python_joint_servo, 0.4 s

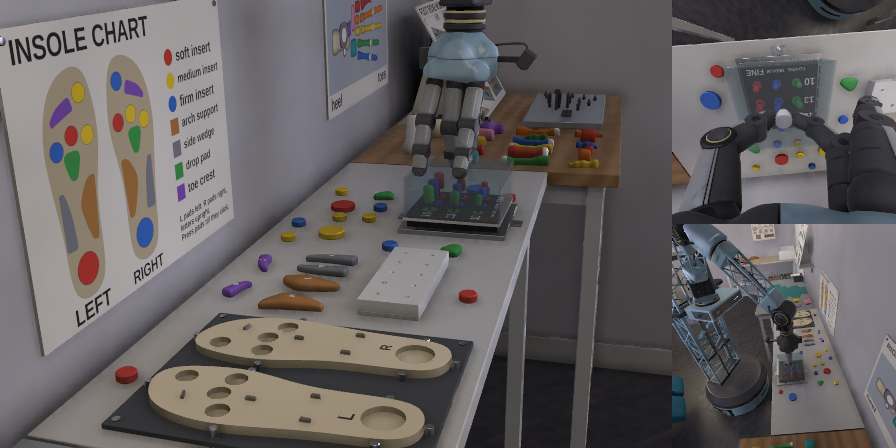R joints 40 46 27 100 -25 42 -105, 699 -221 907, -1 5 -100, -25 97 5, 17, tips 0 -22 175, 30 103 173, 0 19 177, -30 95 176. Torso joints 542. Base. Camera 65 814 1210, 61 -72 -32, -77 -64 -3
arm.servo_j([0.690, 0.796, 0.469, 1.745, -0.434, 0.737, -1.836])
arm.gripper.move(0.017)
arm.move_thumb(0.000, -0.022, 0.175)
arm.move_index(0.030, 0.103, 0.173)
arm.move_middle(0.000, 0.019, 0.177)
arm.move_ring(-0.030, 0.095, 0.176)
torso.move(0.542)
base.move(0.000, 0.000, 0.000)

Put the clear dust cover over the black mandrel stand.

arm.servo_j([0.687, 0.805, 0.464, 1.747, -0.439, 0.725, -1.832])
arm.gripper.move(0.002)
arm.move_thumb(0.000, -0.008, 0.170)
arm.move_index(0.030, 0.108, 0.170)
arm.move_middle(0.000, -0.001, 0.169)
